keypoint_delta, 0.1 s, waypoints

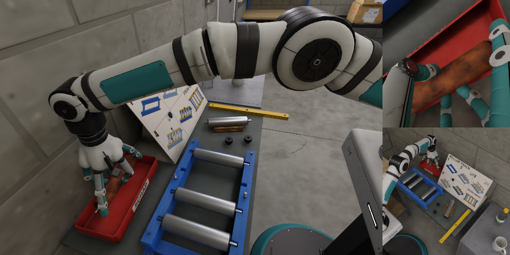R -234 438 329, 0 100 0, -97 0 26, 34, tips 0 -28 146, 94 -31 144, 14 19 146, -14 19 146, -90 -29 145. Base. Camera 527, -3 63 77, 100 5 0

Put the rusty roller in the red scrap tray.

R500539500487499504516499496t500523487i500500500m504483494r496483494l500500500 B500500500
